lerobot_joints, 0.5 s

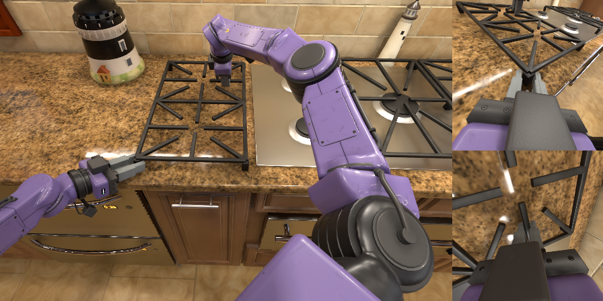R joints 107 46 49 46 81 78 112, 650 -564 35, 18 -28 -94, 67 -67 33, 12. L joints 84 13 72 68 10 -37 -91, 558 -156 20, 0 -95 -31, -100 0 0, 25. Torso joints 743. Camera 109 -54 541, 47 -44 -76, -69 -73 0
{"right_j1.pos": 106.5, "right_j2.pos": 45.6, "right_j3.pos": 48.8, "right_j4.pos": 46.0, "right_j5.pos": 80.5, "right_j6.pos": 77.7, "right_j7.pos": 112.2, "right_grip.pos": 13, "left_j1.pos": 83.7, "left_j2.pos": 13.3, "left_j3.pos": 71.6, "left_j4.pos": 68.3, "left_j5.pos": 9.9, "left_j6.pos": -37.3, "left_j7.pos": -90.9, "left_grip.pos": 27, "t1.pos": 743.2}

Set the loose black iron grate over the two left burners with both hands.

{"right_j1.pos": 120.0, "right_j2.pos": 56.7, "right_j3.pos": 44.4, "right_j4.pos": 54.9, "right_j5.pos": 75.0, "right_j6.pos": 83.2, "right_j7.pos": 105.8, "right_grip.pos": 0, "left_j1.pos": 91.3, "left_j2.pos": 10.6, "left_j3.pos": 71.1, "left_j4.pos": 79.9, "left_j5.pos": 7.9, "left_j6.pos": -23.5, "left_j7.pos": -88.2, "left_grip.pos": 0, "t1.pos": 744.4}
